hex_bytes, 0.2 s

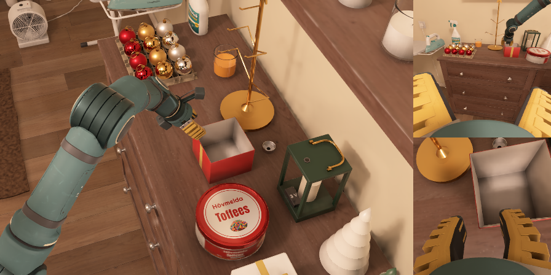R 3 1047 925, 55 81 22, 37 0 -93, 44. L -725 882 757, 86 12 49, 47 14 -87, 87. Camera 2030, 3 77 64, 100 -3 0

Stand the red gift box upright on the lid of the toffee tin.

8147E097280582180981A800800801800800800009
